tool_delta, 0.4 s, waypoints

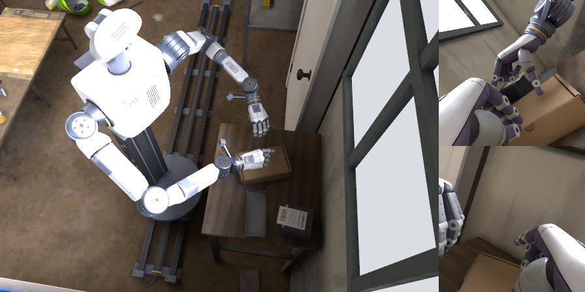R 149 1317 651, 49 78 39, 83 -55 6, 71, tips 15 -12 123, 15 105 124, 6 43 74, -10 41 66, -21 39 60. L 127 1324 761, 11 83 -54, -17 55 82, 0, tips 15 -41 124, 21 -51 125, 4 -49 125, -13 -51 122, -27 -53 110. Base. Camera 1435, -3 88 47, 100 3 0

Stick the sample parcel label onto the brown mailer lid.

R450494482489485505478t500517501i500486502m500500500r500500501l500500500 L493493504482511497501t501496499i500503500 B500500500
